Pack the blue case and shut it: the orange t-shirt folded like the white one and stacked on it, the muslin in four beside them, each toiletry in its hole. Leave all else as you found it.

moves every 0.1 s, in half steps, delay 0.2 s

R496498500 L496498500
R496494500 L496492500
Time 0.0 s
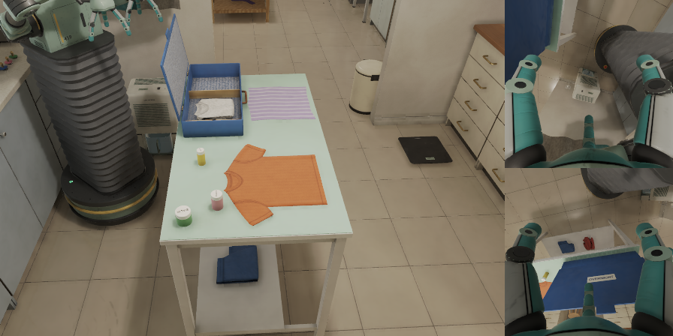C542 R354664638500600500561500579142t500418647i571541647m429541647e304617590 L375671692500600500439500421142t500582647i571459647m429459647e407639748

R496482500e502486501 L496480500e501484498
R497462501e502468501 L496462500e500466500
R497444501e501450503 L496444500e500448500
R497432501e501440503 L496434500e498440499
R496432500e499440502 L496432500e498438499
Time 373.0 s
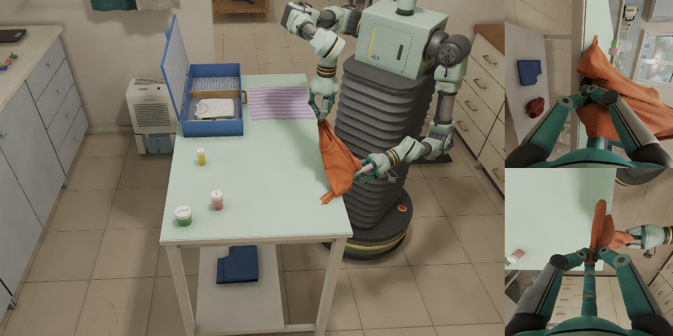C542 R555693533498600496589500455001t500495647i507507648m492506649e538636605 L585749514411532468490417445017t500491642i483494638m488520644e689753577

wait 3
R505490510 L527490524
R506490513 L528490527
R508488514 L530490528
R509488515 L530492528
hold
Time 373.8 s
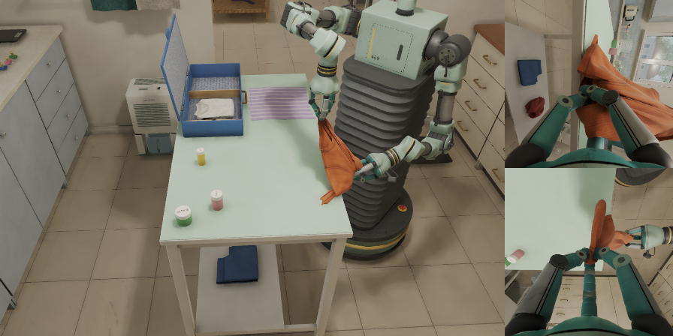C542 R556692534498600496589500455001t500495647i507507648m492506649e538636605 L586748514411532468490417445017t500491642i483494638m488520644e689753578

hold
R505490510 L529490525500504504500
hold
hold
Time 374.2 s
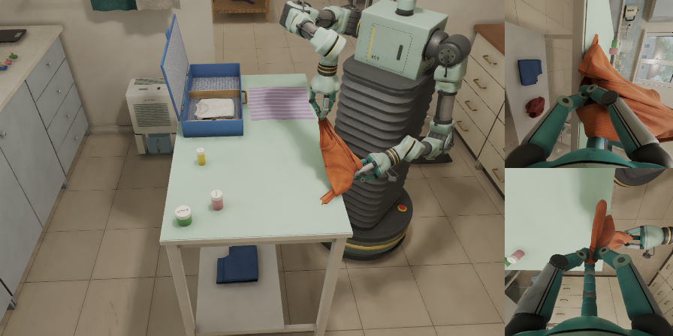C542 R556692534498600496589500455001t500495647i507507648m492506649e537635606 L586749515411532468490417445017t500491642i483494638m488520644e689753578

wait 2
R508490510 L531490526
R509490512 L531490529
R510490514 L533490530
R510490514 L533490530
R506492509 L504492505499500502500
hold
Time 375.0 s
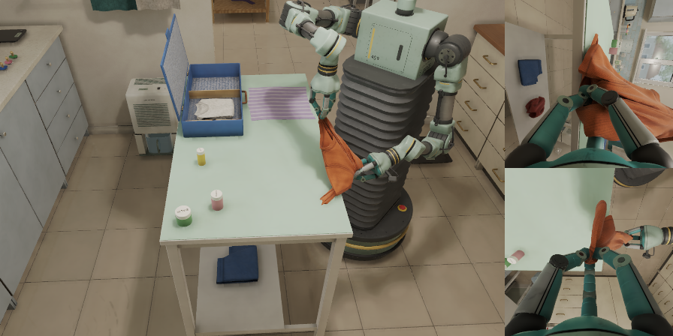C542 R556692535499600496589500455001t500495647i507507648m492506649e537635606 L586749515411532468490417445018t500491642i483494638m488520644e690754579

L507492507
hold
hold
R501494503
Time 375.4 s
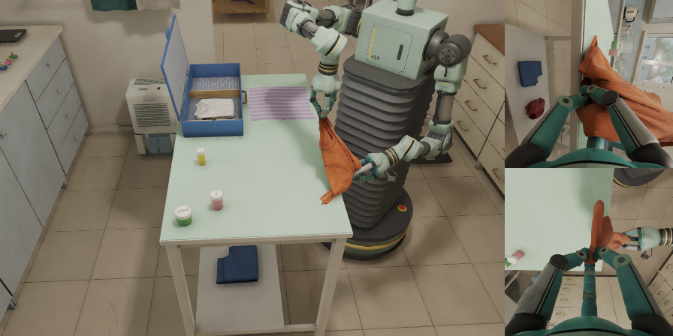C542 R557692535498600496589500455001t500495647i507507648m492506649e537635606 L585748514411533467490417445018t500491642i483494638m488520644e688754578

hold
hold
hold
hold
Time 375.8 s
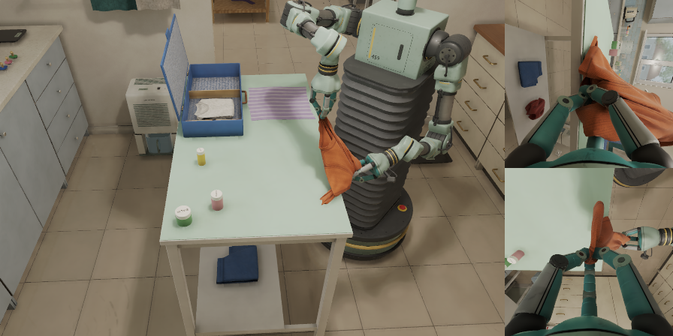C542 R556692535498600496589500455001t500495647i507507648m492506649e537635606 L585749514411532467490417445018t500491642i483494638m489520644e687754578

hold
hold
hold
hold
